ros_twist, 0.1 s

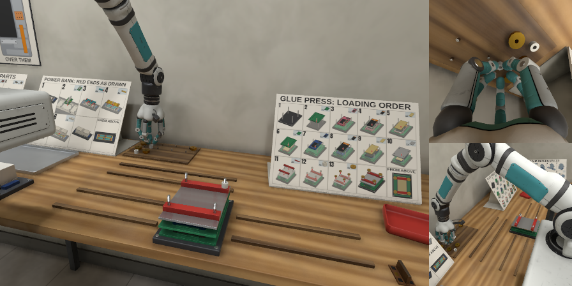R 676 -36 45, 4 8 -100, 32 94 9, 23, tips 0 -19 147, 19 -6 146, 12 16 147, -12 16 146, -19 -6 146. Base. Camera -199 -474 361, 93 19 -32, 21 -98 4

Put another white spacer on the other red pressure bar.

twist: {linear: {x: -0.001, y: 0.002, z: -0.036}, angular: {x: 0.03, y: -0.03, z: -0.07}}
gripper: {position: 0.023}
thumb: {thumb_x: 0.000, thumb_y: 0.000, thumb_z: 0.000}
index: {index_x: 0.000, index_y: 0.000, index_z: 0.000}
middle: {middle_x: 0.000, middle_y: 0.000, middle_z: 0.000}
ring: {ring_x: 0.000, ring_y: 0.000, ring_z: 0.000}
little: {little_x: 0.000, little_y: 0.000, little_z: 0.000}
cmd_vel: {linear: {x: 0.000, y: 0.000}, angular: {z: 0.00}}
